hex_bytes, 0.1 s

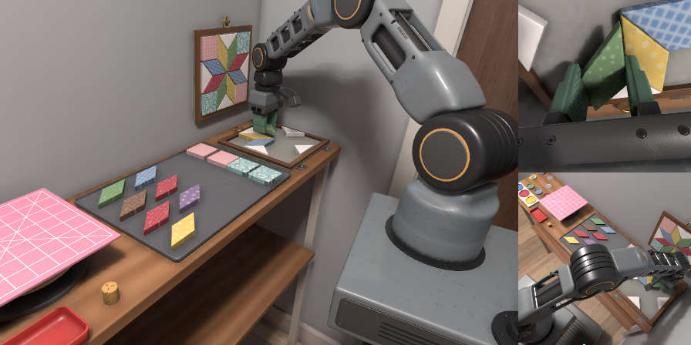R 43 372 977, 1 100 -2, -56 -1 -83, 39. Camera 409, 4 47 88, 100 -7 0

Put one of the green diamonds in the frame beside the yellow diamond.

7FE7FF80D8008008009D7
